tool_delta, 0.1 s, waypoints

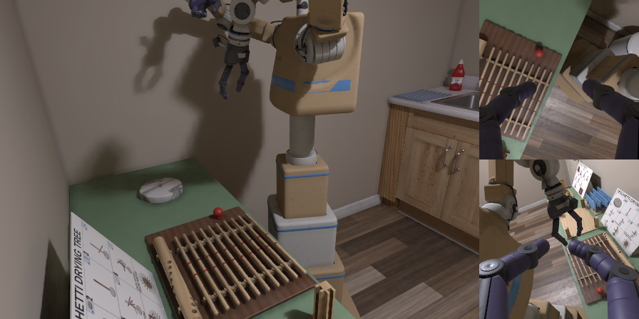R -101 -45 1170, 31 34 -89, -93 31 -20, 19, tips 0 -18 146, 0 17 146. L -31 181 948, -18 94 29, 59 -13 80, 48, tips 0 33 146, 0 -32 146. Base. Camera 654, -2 39 92, 100 5 0

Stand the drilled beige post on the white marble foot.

R500500500500500500499t500500500i500500500 L500500500500500500501t500500500i500499500 B500552400
